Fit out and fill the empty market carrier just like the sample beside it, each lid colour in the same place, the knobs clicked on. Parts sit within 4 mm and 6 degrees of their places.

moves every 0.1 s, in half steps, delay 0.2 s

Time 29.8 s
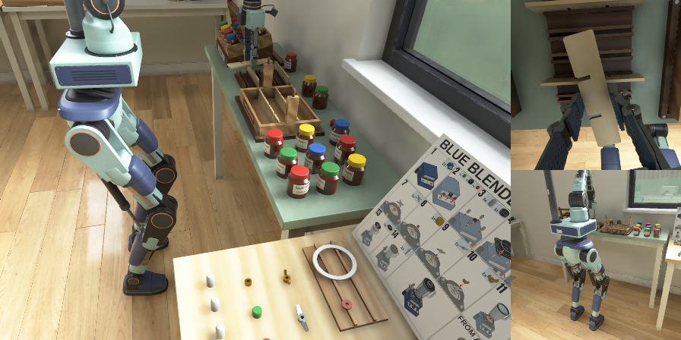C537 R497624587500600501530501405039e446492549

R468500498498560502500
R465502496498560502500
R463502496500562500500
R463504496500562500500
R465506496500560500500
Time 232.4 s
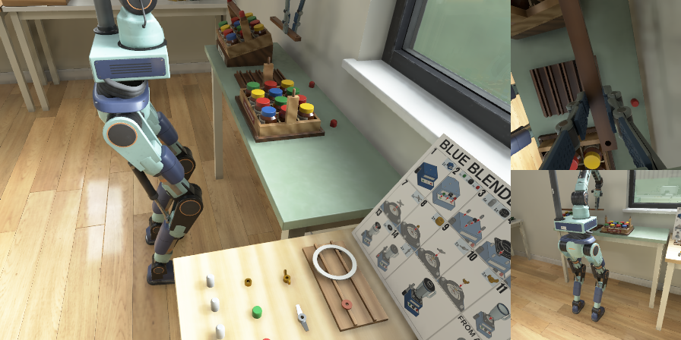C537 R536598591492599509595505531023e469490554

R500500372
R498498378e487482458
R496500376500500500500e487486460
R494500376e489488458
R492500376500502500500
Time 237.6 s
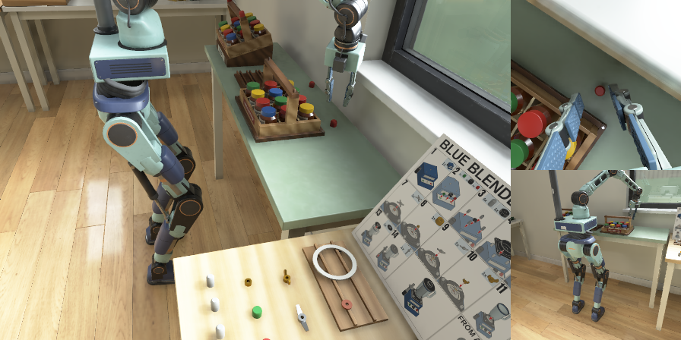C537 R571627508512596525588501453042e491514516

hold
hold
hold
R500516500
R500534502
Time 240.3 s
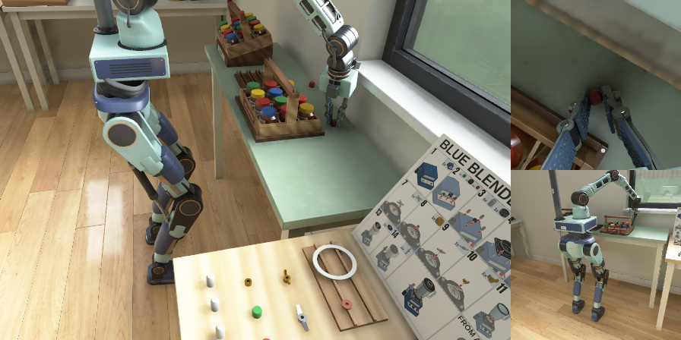C537 R571641508513596525587501451020e495521515

R488396494
R476380489
R461382481
R443390470e440424506
R425400463e432426504
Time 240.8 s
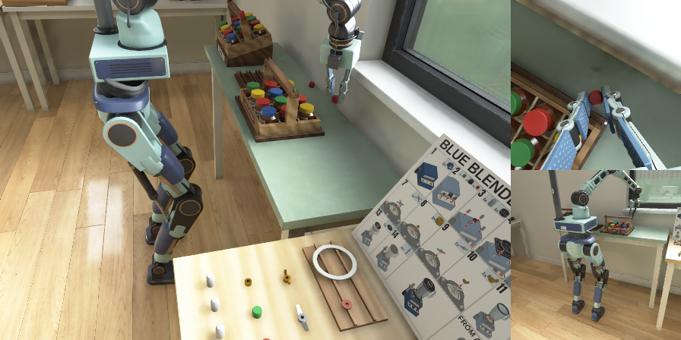C537 R566615506514596524587500451020e485504517

R410424457
R400446449
R402468449
R412482457
R439494470
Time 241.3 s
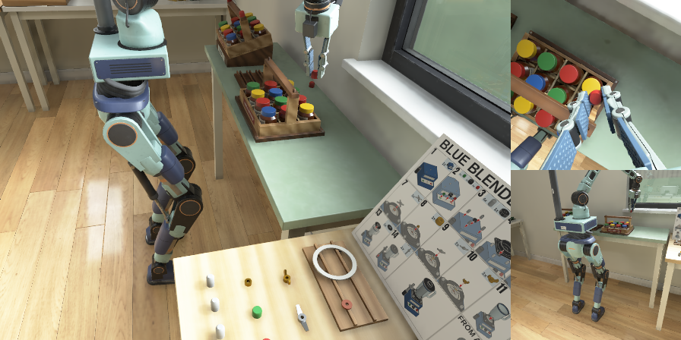C537 R542596494514596525587500451020e465486516

R461500479
R482502489
hold
hold
hold
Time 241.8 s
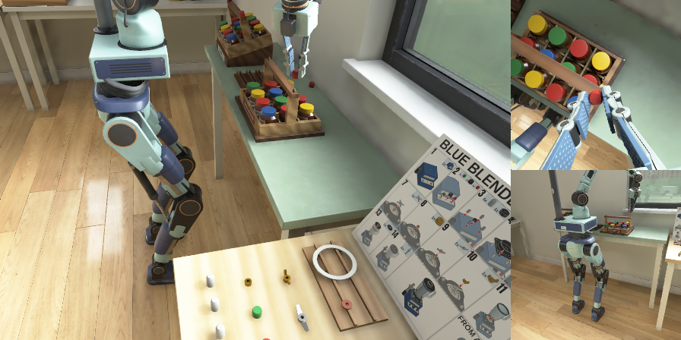C537 R533595489513596525587501451020e460483515

R502514500
R502526498
R502534498500500498500
R500534500
R500528500
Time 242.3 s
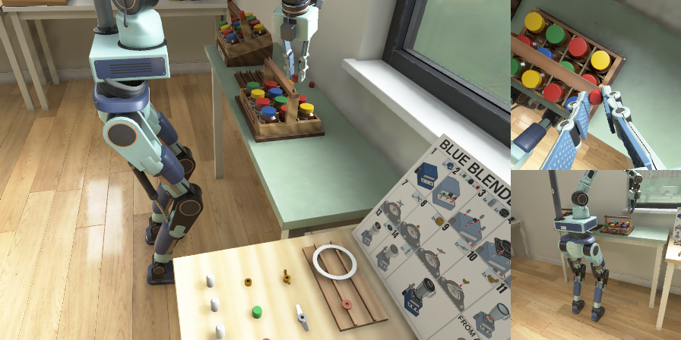C537 R533600489514596525587500451020e462485514

R500518500
R500514500
R500512500
R502510500
hold
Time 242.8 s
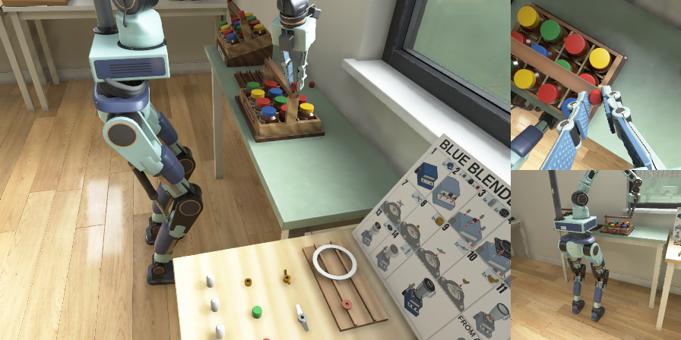C537 R533605489514596525587500451020e464486512

hold
R502504500
R502510500
R502512500
R502516500
R502518500
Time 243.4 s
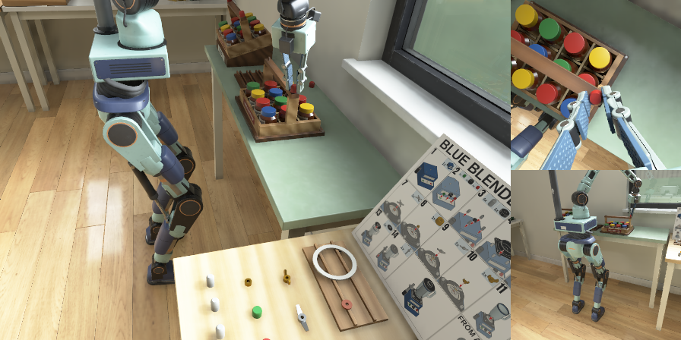C537 R533605489514596525587500451020e465487512

R502520500
R502520500
hold
hold
R502514500
R502508500
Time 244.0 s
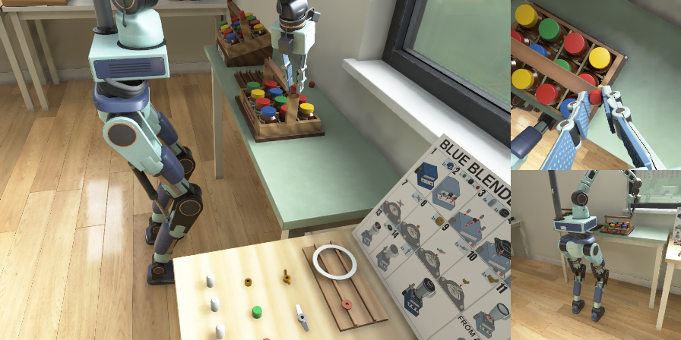C537 R533606489514596525587500451020e465487512

R502504500
R502498500
R502496500
hold
hold
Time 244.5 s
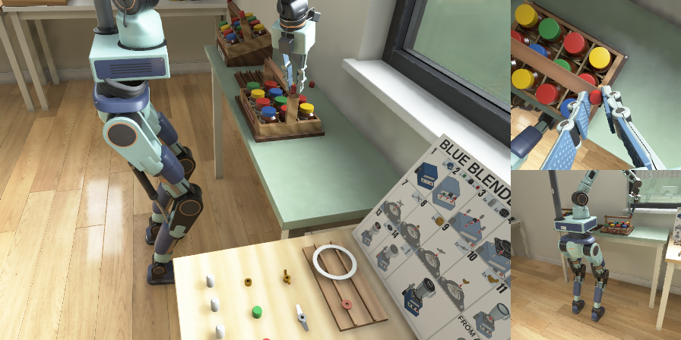C537 R533606489514596525587500451020e464487512

R500500500
hold
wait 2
R500500500500500500521
hold
hold
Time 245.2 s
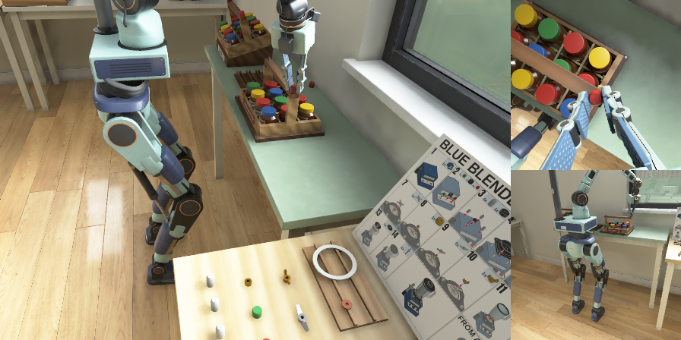C537 R533606489514596525587499451022e464486512

hold
hold
hold
R500492500
R500472500
R504452510
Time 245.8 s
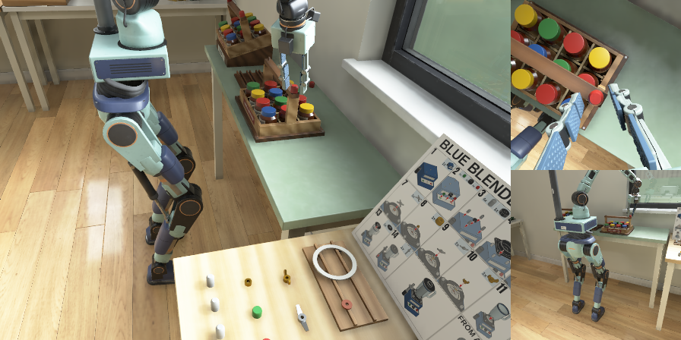C537 R533606489514596525587500451042e464486512

R509444532498502502500
R518450561
R527472595498504502500
R534490617496508502500
R538498627496508504500
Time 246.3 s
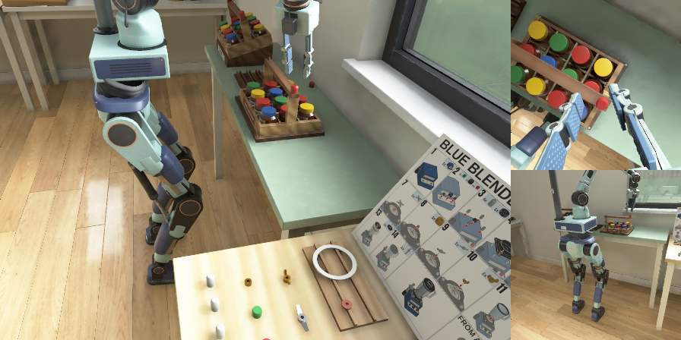C537 R537593501514596523586500449042e459481520

R538500625496508504500
R538502625496508502500
R536504625496510502500
R536508627498510502500
R538514625498510502500
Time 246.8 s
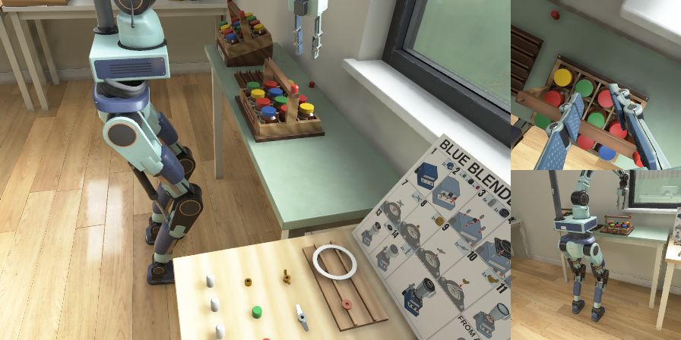C537 R546593535512598517582500442042e461482534

R536522623496510502500e532528563
R536534623496510502500e536536569
R534548617498508502500e540544565
R532564603498508502500
R527584589498508502500
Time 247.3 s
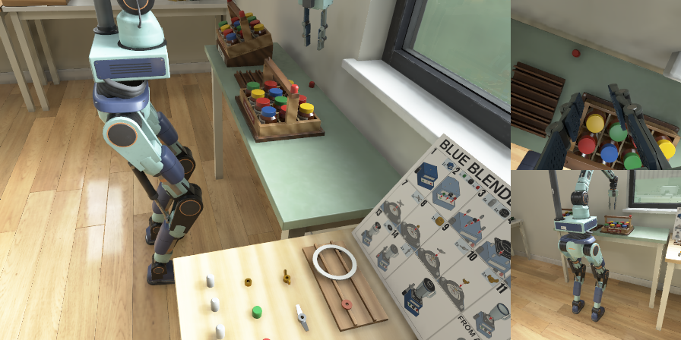C537 R556601568511599513576500435042e471491551

R522596569498508500500
R516598543500506500500
R507586524500504500500
R504560506
R500534500
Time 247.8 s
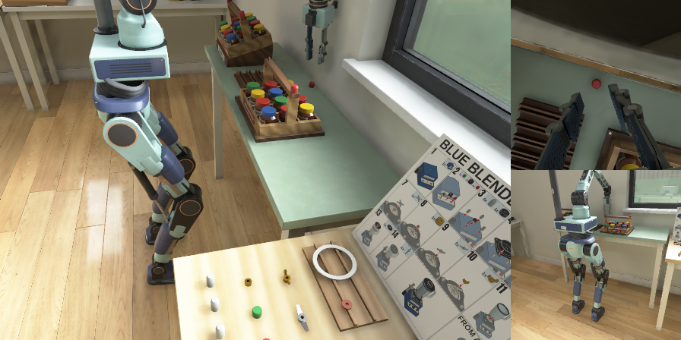C537 R561625585509599510572500431042e482507562

R500514496
hold
hold
R500500500
R500506500
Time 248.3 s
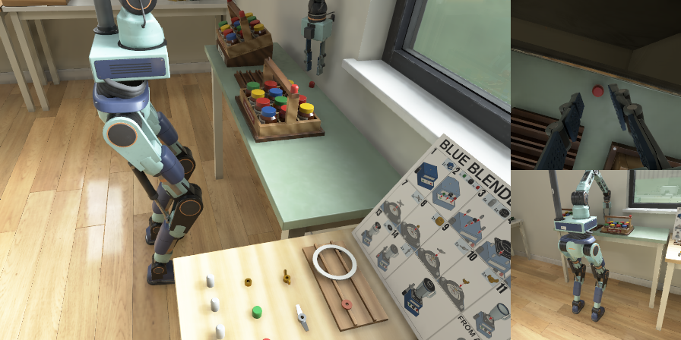C537 R561629585510599510572500431042e484509562

R500520498
R500538496500502500500
R500552496
R500554498
R502542500
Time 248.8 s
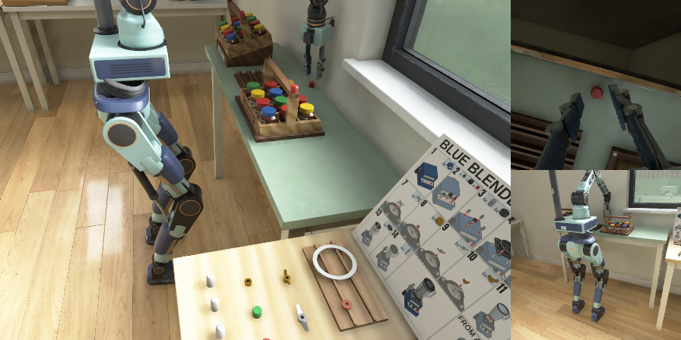C537 R561637584510599510572500430042e486512563

R500526502
hold
R500502500
hold
hold
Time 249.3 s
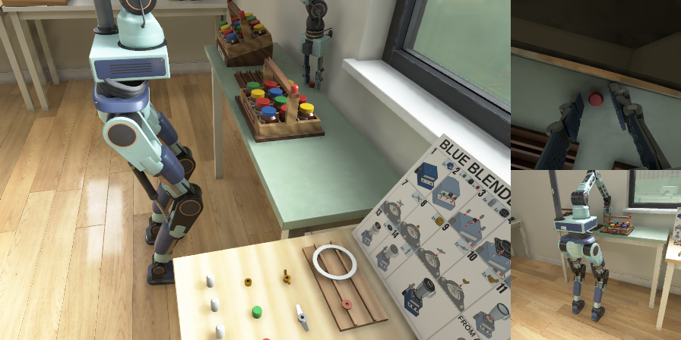C537 R561643585510599510572500430042e489516563

R500500500500500500467
hold
hold
hold
hold
hold
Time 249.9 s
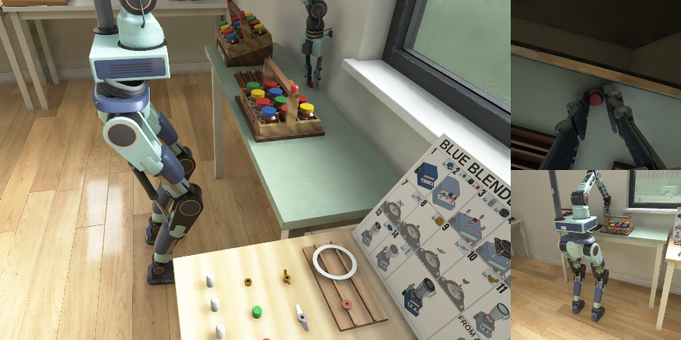C537 R561643584510599510572500430021e489516563

hold
hold
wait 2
R500494500
R500480500500498500500
R498456500500494500500
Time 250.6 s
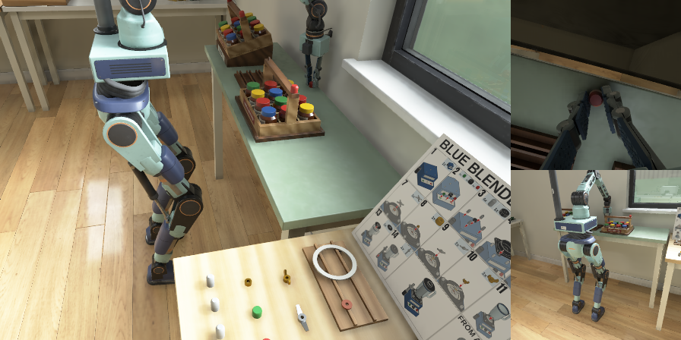C537 R561642585510599510572500430021e488516563

R492426498500484500500
R482404499500474500500
R468394499500466502500e455434482
R452396498498460502500e447430478
R434406496498456502500e441430470
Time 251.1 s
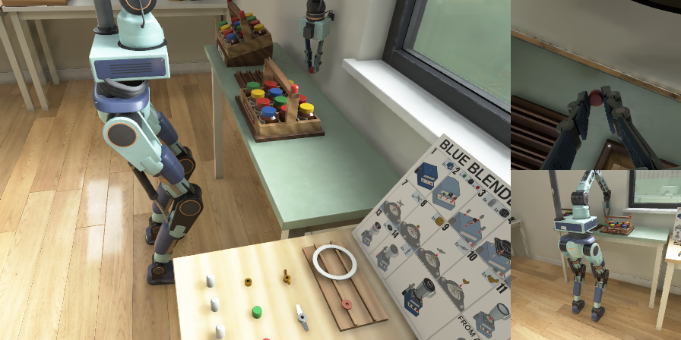C537 R557622584509599512583500444021e481503559

R420414491500452502500e435430464
R409428483500450502500
R407440469498450502500
R406454447498452502500
R416466429500454502500
